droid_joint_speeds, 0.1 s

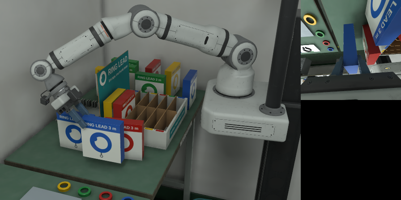R joints -29 64 54 21 97 30, 546 358 171, -65 5 -76, -9 -100 0, 35. Torso joints 579. Base. Camera 98 1380 772, 19 -88 -43, -98 -22 1

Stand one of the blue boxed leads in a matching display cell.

[0.03, -0.33, -0.07, 0.07, 0.38, 0.15, 0.73, 0.000, 0.000, 0.000, 0.00]
